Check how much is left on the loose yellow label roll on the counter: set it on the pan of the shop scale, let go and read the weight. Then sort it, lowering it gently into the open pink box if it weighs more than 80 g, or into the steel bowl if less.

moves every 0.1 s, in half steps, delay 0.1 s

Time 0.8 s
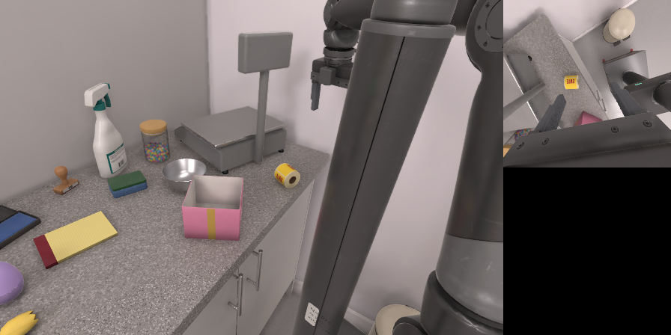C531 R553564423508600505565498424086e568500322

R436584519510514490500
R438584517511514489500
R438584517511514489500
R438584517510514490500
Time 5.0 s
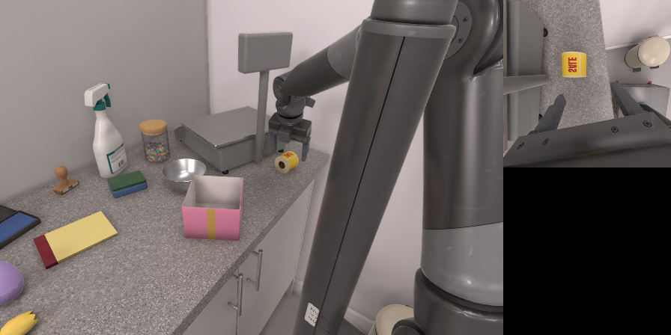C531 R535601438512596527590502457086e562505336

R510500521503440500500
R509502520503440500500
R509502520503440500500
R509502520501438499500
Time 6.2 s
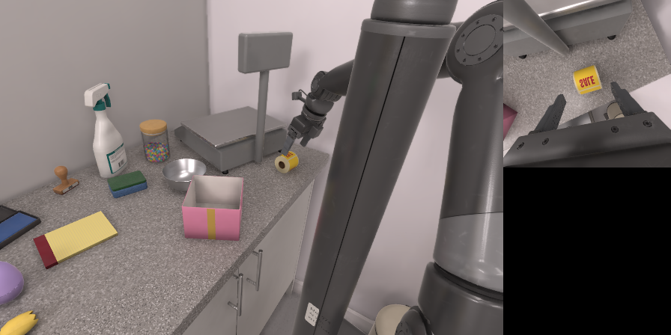C531 R540603449476594524572500570086e582510346

hold
hold
hold
R497512503500502500500
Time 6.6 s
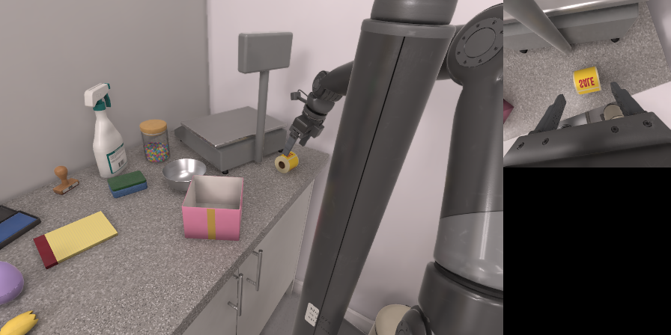C531 R540603450475594522567500574086e583511348

R493530507
R487552513500504500500
R485564516500504500496
R483560514500504500500
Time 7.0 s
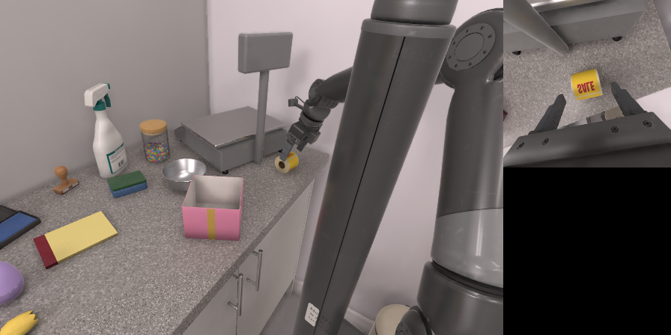C531 R538610452475594523569500573086e583513351

R489548511500502500460
R493528507
R497512503
R497502500
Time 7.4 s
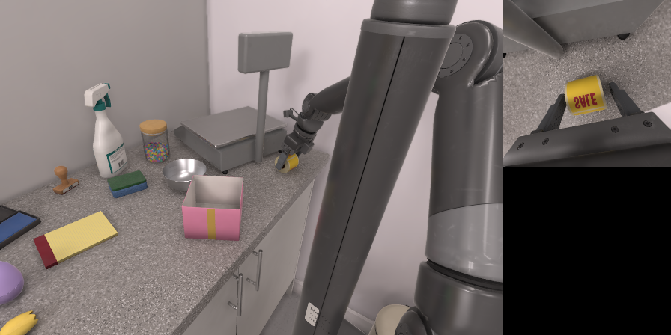C531 R536619454475594523569500572076e582517357

hold
R500500500
hold
hold
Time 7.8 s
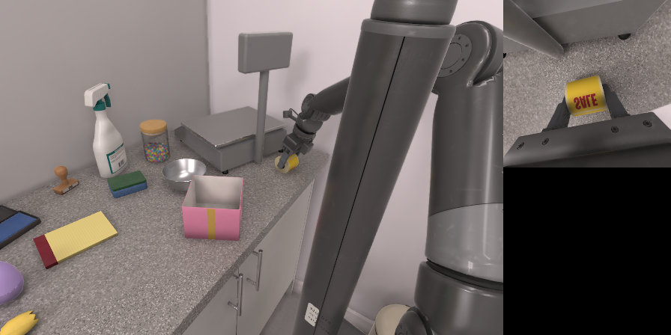C531 R536619454475594523569500572056e582517357

hold
R500484500
R499468496500502500500
R486444483503508500500
R472430466504516501500
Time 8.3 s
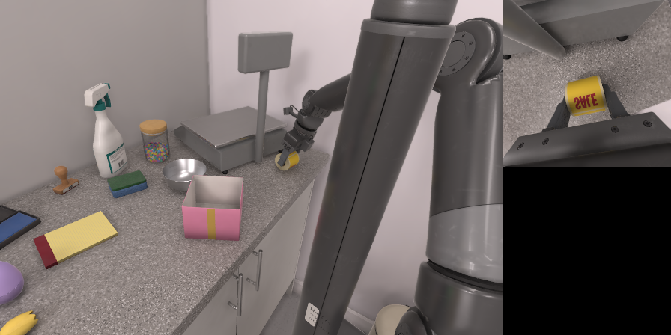C531 R536615453476594523570500571056e582516356

R457426446506524500500
R450432437504532501500
R443438438504534501500
R440444447506536500500
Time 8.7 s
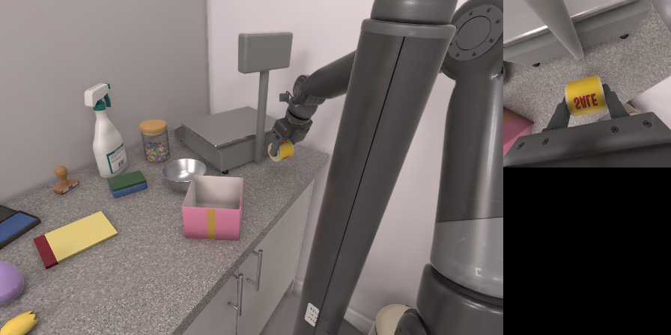C531 R527601442480593531582498557056e575507342

R439454462507538501500
R438462478507538501500
R439474493506538503500
R436480502507536501500
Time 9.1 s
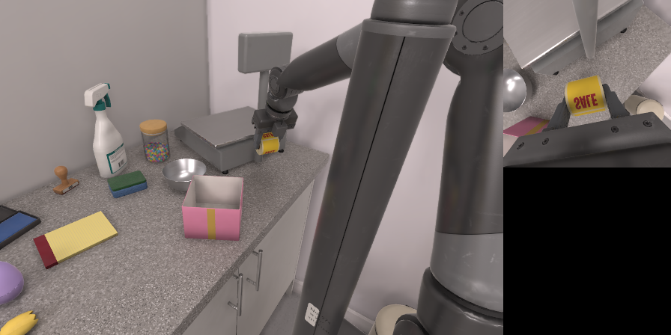C531 R514592436489591539594497534056e566502330

R438484506507538501500
R439484505507538501500
R441484506507538501500
R439482505507538501500
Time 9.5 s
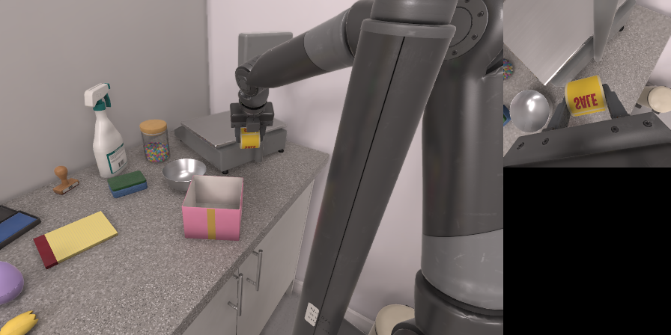C531 R502589437500589545600496508056e558504332

R438482506507538501500
R439482507507538501500
R439486516507536501500
R441486531507536501500
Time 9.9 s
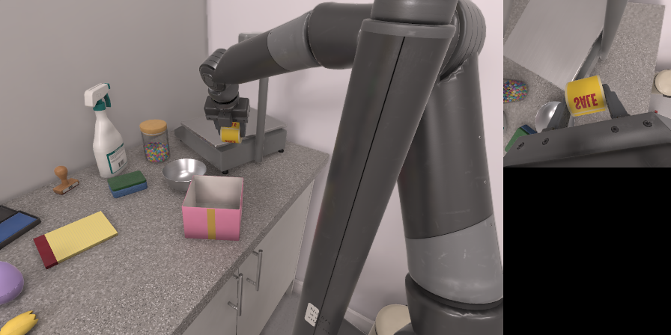C531 R489585438512587548598497480056e548508337

R442488558506534503500
R451492584506530503500
R465498601504520501500
R478500608503510500500
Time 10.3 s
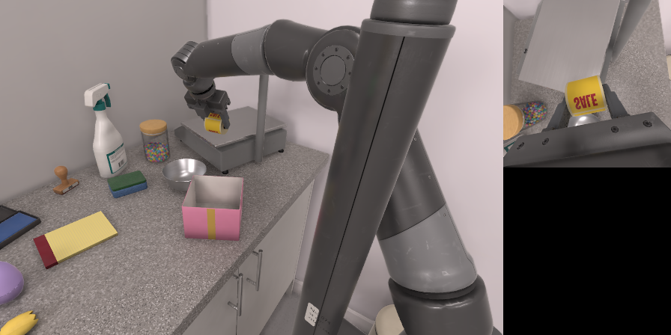C531 R478583451522586547591499459056e535518348

R489502605503504500500
R495504596
R498502574
R499500547
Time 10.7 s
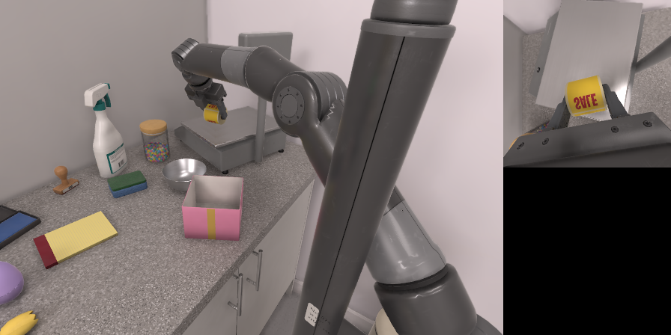C531 R476584471524585547590499456056e526536364

R499498521
hold
hold
hold
hold
